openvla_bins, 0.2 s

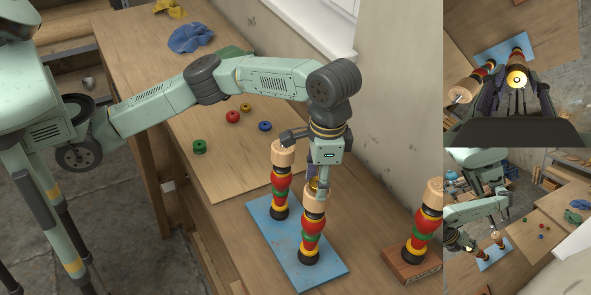R 200 73 883, 6 73 68, -2 68 -73, 46. Base. Camera 953, -6 -73 -68

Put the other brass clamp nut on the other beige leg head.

128 128 128 128 128 128 99 128 128 128
